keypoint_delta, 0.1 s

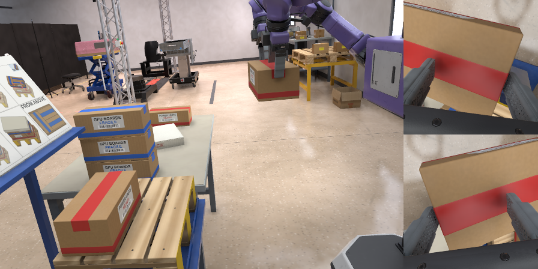R 230 136 1207, 0 94 -35, -2 -35 -94, 94. L 226 137 1027, 1 94 35, -1 35 -94, 94. Base. Camera 565, -3 32 95, 100 9 0

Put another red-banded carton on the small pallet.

R482496546496502489530492495 L521495562500501512469492506 B500500500
